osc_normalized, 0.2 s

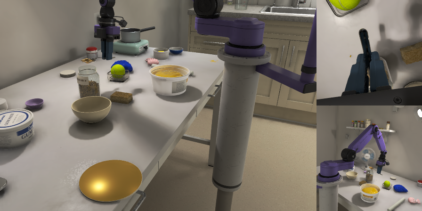R 369 -400 137, 9 8 -99, -64 77 0, 10. Camera 573 744 462, -32 -84 -43, -94 35 0

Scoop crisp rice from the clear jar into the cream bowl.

[-0.007, -0.006, -0.023, 0.089, -0.115, -0.003, 1.00]
